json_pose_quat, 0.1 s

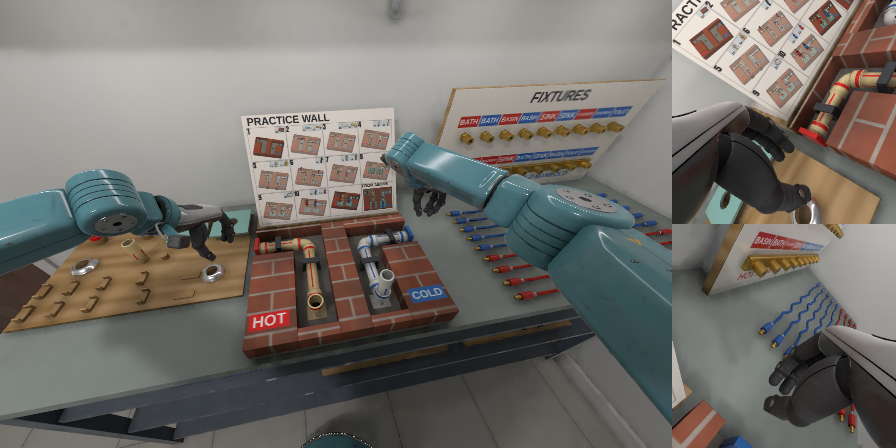R 646 -252 98, -1 -3 -100, 28 -96 2, 11, tips 16 34 124, 24 60 125, 7 60 125. L 488 262 129, 0 1 -100, -97 25 0, 40, tips 16 -19 125, 23 -75 126, 6 -74 126. Base. Head 0 43. Camera 155 0 508, 73 0 -68, 0 -100 0
{"right": {"position": [0.646, -0.252, 0.098], "rotation": [0.012, 0.990, 0.140, -0.008], "gripper": 0.011, "thumb": [0.016, 0.034, 0.124], "index": [0.024, 0.060, 0.125], "middle": [0.007, 0.060, 0.125]}, "left": {"position": [0.488, 0.262, 0.129], "rotation": [0.001, -0.611, 0.791, 0.003], "gripper": 0.040, "thumb": [0.016, -0.019, 0.125], "index": [0.023, -0.075, 0.126], "middle": [0.006, -0.074, 0.126]}, "base": [0.000, 0.000, 0.000], "head": [-0.002, 0.751]}

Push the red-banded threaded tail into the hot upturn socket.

{"right": {"index": [0.024, 0.060, 0.126]}, "left": {"position": [0.500, 0.324, 0.125], "rotation": [0.000, -0.619, 0.786, 0.004], "gripper": 0.041}}
